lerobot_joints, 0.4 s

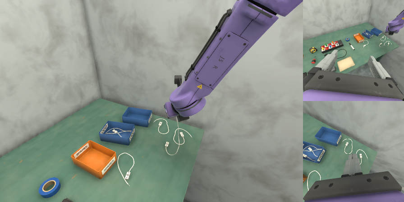R joints 152 3 -24 130 96 44 116, 332 -520 200, -14 -70 -70, -98 -1 20, 1. L joints 127 51 71 121 100 34 -15, 488 6 402, 40 -75 -52, -92 -36 -19, 94. Torso joints 778. Camera 516 -59 540, -16 -85 -51, -98 18 0
{"right_j1.pos": 151.6, "right_j2.pos": 2.8, "right_j3.pos": -23.9, "right_j4.pos": 129.6, "right_j5.pos": 96.2, "right_j6.pos": 43.8, "right_j7.pos": 116.5, "right_grip.pos": 1, "left_j1.pos": 126.9, "left_j2.pos": 51.2, "left_j3.pos": 70.7, "left_j4.pos": 120.6, "left_j5.pos": 100.5, "left_j6.pos": 33.8, "left_j7.pos": -15.3, "left_grip.pos": 100, "t1.pos": 778.4}

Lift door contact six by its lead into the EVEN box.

{"right_j1.pos": 153.6, "right_j2.pos": 3.8, "right_j3.pos": -24.5, "right_j4.pos": 117.7, "right_j5.pos": 107.4, "right_j6.pos": 62.3, "right_j7.pos": 99.5, "right_grip.pos": 4, "left_j1.pos": 126.9, "left_j2.pos": 51.1, "left_j3.pos": 70.7, "left_j4.pos": 120.6, "left_j5.pos": 100.4, "left_j6.pos": 33.8, "left_j7.pos": -15.1, "left_grip.pos": 100, "t1.pos": 778.4}
